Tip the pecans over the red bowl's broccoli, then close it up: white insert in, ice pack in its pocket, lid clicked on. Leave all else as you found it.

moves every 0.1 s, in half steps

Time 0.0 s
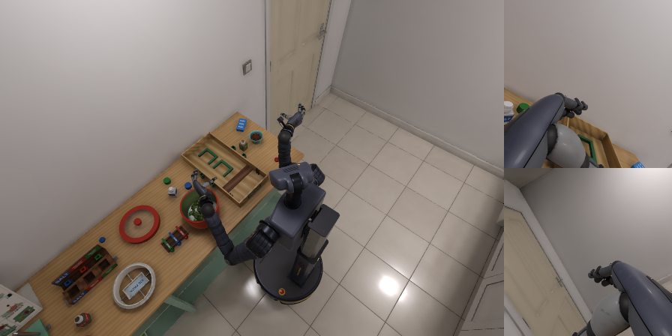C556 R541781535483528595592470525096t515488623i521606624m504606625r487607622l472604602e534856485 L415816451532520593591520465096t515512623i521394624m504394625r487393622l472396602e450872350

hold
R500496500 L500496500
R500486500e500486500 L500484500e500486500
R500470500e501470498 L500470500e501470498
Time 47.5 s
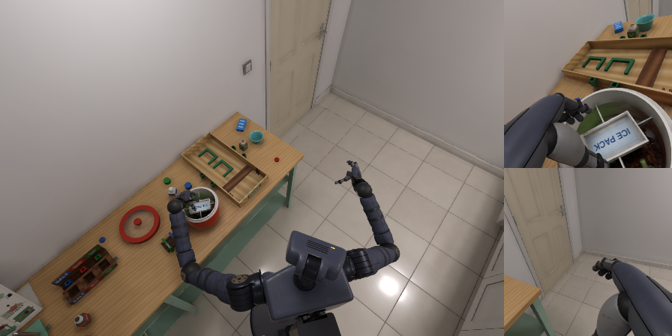C556 R605815445452574547560489579096t515474615i521620615m504620617r488620613l472617592e640822337 L398827414521598504521500402078t516498627i524403627m502406629r484403624l470400605e409814318

L479458478506488477500t499511498i497494499m502492497r502493498l502498499
L474472474508484471500t499508498m502494498l501498499
L475474473509484470500i499497499r502497499
L479476475507486473500m501498499r502499499
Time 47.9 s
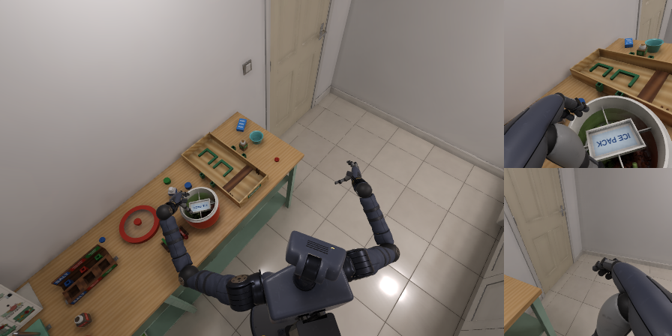C556 R605815445452574547560489579096t515474615i521620615m504620617r488620613l472617592e640822337 L394820409537592512531500405093t515507625i522399626m504399626r485398622l471398604e408814314

L481478479506488477500i499499500m500499499
L486484485504490483500t500501500
L491490489503494490500
L495494494502496494500
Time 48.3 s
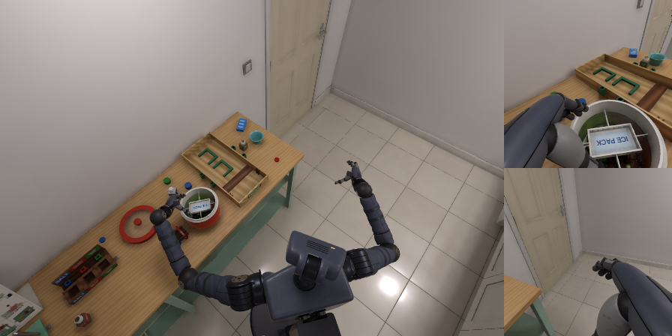C556 R605815445452574547560489579096t515474615i521620615m504620617r488620613l472617592e640822337 L391816405549585519538499407096t515509624i521398625m504398625r487398621l471398604e407815312

hold
hold
hold
B504500496
B511500488
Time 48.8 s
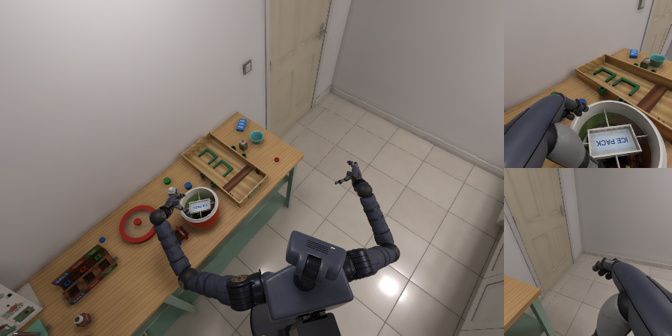C556 R606815445453574547560488579096t515474615i521620615m504620617r488620613l472617592e640822337 L392816407549585519538500407096t515508624i521398625m504398625r487398621l472398604e407815313

B520500481
B528500476
R503506507 L503504510 B536500470
B544499461
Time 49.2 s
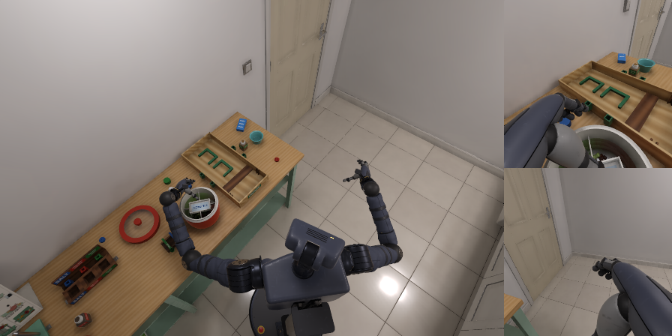C556 R620815448458574552568488572096t515474615i521620615m504620617r488620613l472617592e643822337 L403816432551585514528500404096t515508624i521398625m504398625r487398621l472398604e409815337

R502500501 B550499452
L504500505500502500500 B556498446
B560498439
B564498433
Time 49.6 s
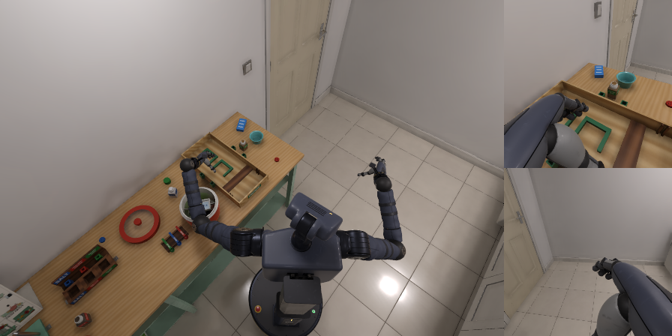C556 R642815453466574558578488561096t515474615i521620615m504620617r488620613l472617592e648822341 L425816470553585506512500401096t515508624i521398625m504398625r487398621l472398604e418815382

R504502501 B566497429
L503500500 B567497425
B567496425
B567496426
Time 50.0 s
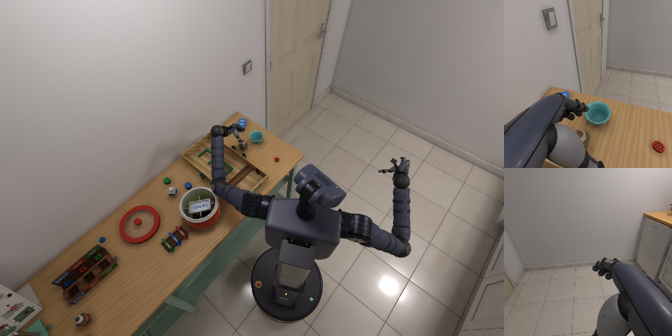C556 R678815454481575564591488540096t515474615i521620615m504620617r488620613l472617592e655822342 L472817525552585493487499401096t515508624i521398625m504398625r487398621l472398604e440815435

B565496428
L501498498 B562497433
B557497437
B552497441
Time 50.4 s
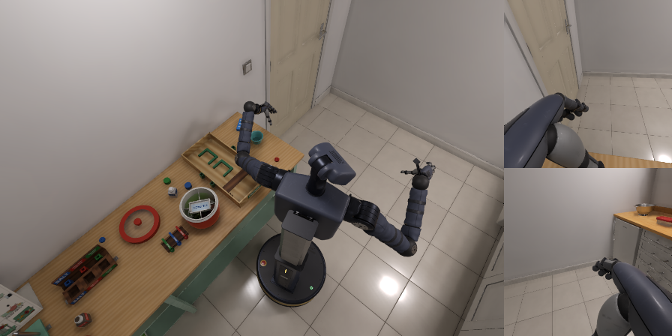C556 R708815447495575566597489520096t515474615i521620615m504620617r488620613l472617592e662822343 L521817560549585482467499406096t515508624i521398625m504398625r487398621l472398604e471815478

R498498496 B545498448
B538498458
L495498497 B531499466
B523499475
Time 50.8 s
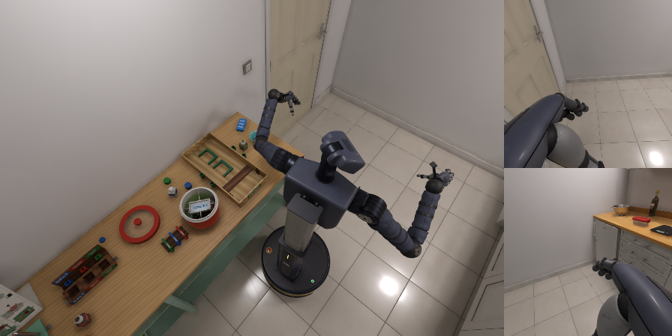C556 R726815439504575566599489506096t515474615i521620615m504620617r488620613l472617592e666822342 L557817576546585475454499411096t515508624i521398625m504398625r487398621l472398604e496815502

R496496499 L492498497 B514499485
R494496501 L492496497
hold
hold
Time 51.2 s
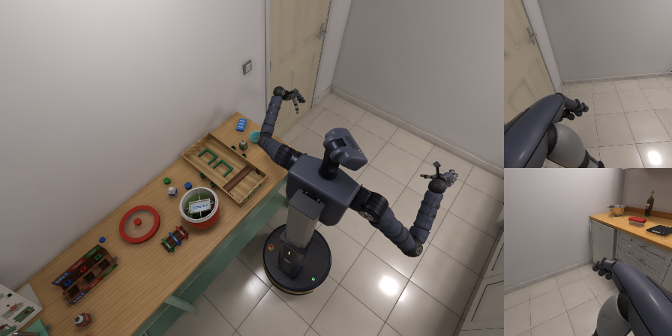C556 R729815438506575566599489504096t515474615i521620615m504620617r488620613l472617592e667822343 L562816578546585474452499412096t515508624i521398625m504398625r487398621l472398604e500815506

hold
hold
hold
hold
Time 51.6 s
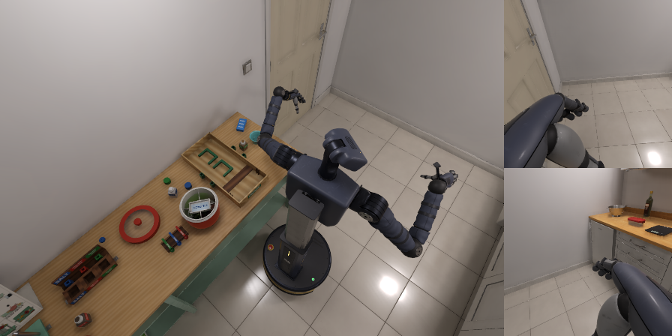C556 R729815437506575566599489504096t515474615i521620615m504620617r488620613l472617592e667822342 L563816578546585474452499412096t515508624i521398625m504398625r487398621l472398604e500815506

hold
hold
hold
L492502501499494502500t500496500i500502500m500504500r501505500l501503502 B500500500
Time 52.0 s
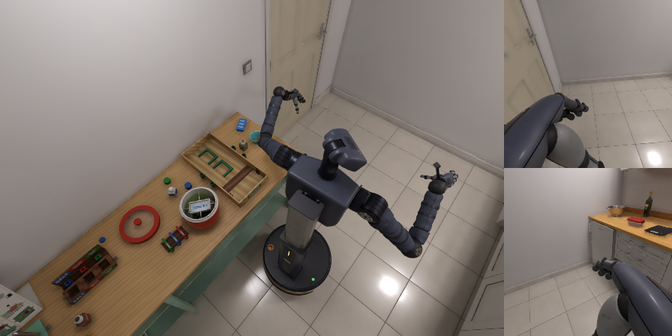C556 R729815437506574566599488504096t515474615i521620615m504620617r488620613l472617592e667822342 L563816578546585474452500412096t515508624i521398625m504398625r487398621l472398604e501815506

L478504504499488502500t500495500i500508500m500505500
L460508504499482504500i500504500m500505500r500506500
L448510505498474506500i500503499m500505500r500504500l500502501
L437512506497468508500i500501499m500503500
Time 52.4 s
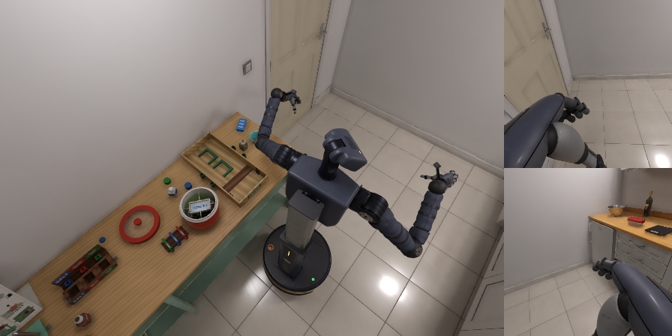C556 R729815437506574566599489504096t515474615i521620615m504620617r488620613l472617592e667822342 L555818579547586480465497407085t515503625i521404626m504404625r487404621l472401605e495816503

L434514507497466508500i500502500
L434514507497466508500t500502499i500502500m500501500l500502501
L433514509497466508500t500491501i500506501m500504500
L433514509496466509500t500497500i500502500m500501500
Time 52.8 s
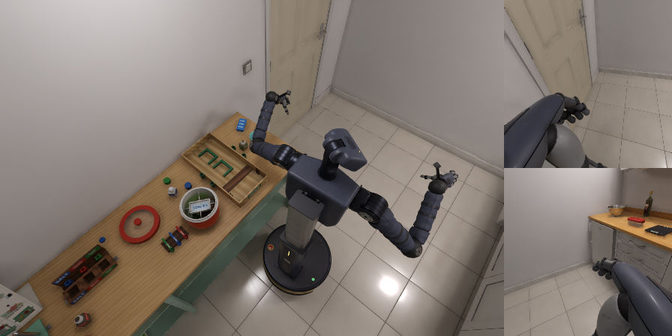C556 R729815437506574566599489504096t515474615i521620615m504620617r488620613l472617592e667822342 L542821581546588489487494401082t515503624i521406625m504406625r488405621l472403606e488817498

L433514509496466509500t500489501i500504501m500502500
L433514509497466508500t500503499i500496500m500498500
L434514507497466508500
L435514508496464509500
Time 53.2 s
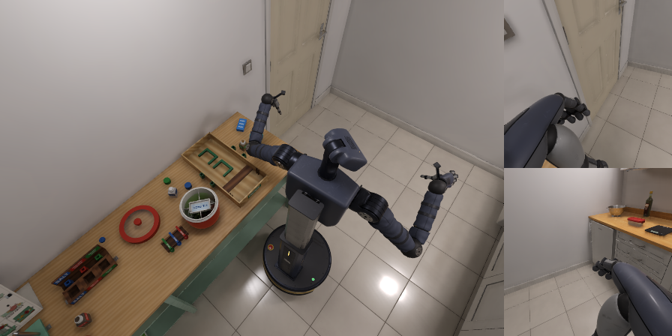C556 R729815437506574566599489504096t515474615i521620615m504620617r488620613l472617592e667822342 L527824583542591498514491401075t515497625i521408626m504407625r488405621l472404607e483818494

L434514510496464509500
L434514510497466508500
L434514507497466508500
L434514507497466508500
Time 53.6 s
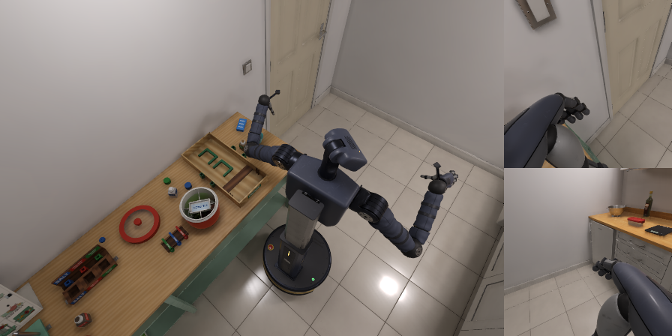C556 R729815437506574566599489504096t515474615i521620615m504620617r488620613l472617592e667822342 L510827586535593507544491411080t515501624i521405626m504406625r488405621l472404607e480817492

L435514508496466509500
L434514510496464509500
L434514510497464508500
L434514510497466508500
